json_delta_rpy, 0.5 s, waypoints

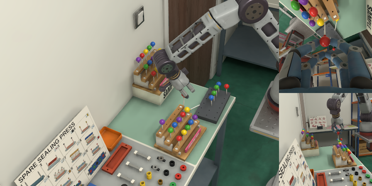R 644 246 240, -23 -43 -88, 83 -55 5, 20, tips 18 -19 146, 18 17 146, -18 4 146, -18 -7 146. Base. Camera 158 1352 1350, 41 -61 -68, -86 -51 -7

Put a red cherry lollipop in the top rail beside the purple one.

{"arm": {"position": {"x": 39.3, "y": 93.4, "z": -25.1}, "rotation": {"roll": 1.8, "pitch": 1.9, "yaw": 0.6}, "grip": 0.04, "thumb": {"thumb_x": 0.0, "thumb_y": 9.9, "thumb_z": -3.8}, "index": {"index_x": 0.0, "index_y": -14.1, "index_z": -5.3}, "middle": {"middle_x": 0.0, "middle_y": -14.4, "middle_z": -7.4}, "ring": {"ring_x": 0.0, "ring_y": 14.1, "ring_z": -6.6}}}
